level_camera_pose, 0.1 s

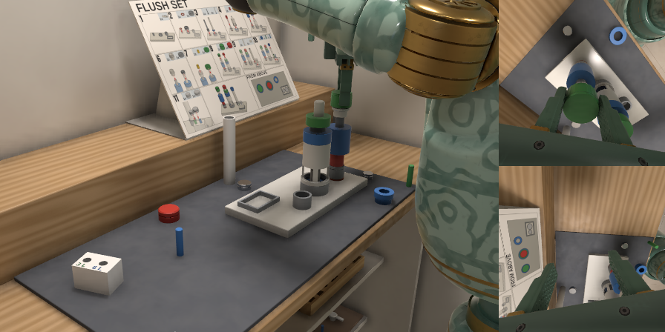R 184 184 1250, 0 100 0, 93 0 -36, 68. L 193 274 1051, 0 100 0, -7 0 -100, 41. Base. Camera 483, 0 38 93, 100 -1 0
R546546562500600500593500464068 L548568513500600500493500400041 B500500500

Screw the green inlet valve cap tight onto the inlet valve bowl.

R546546563500600500593499464068 L547569513500600499446499416031
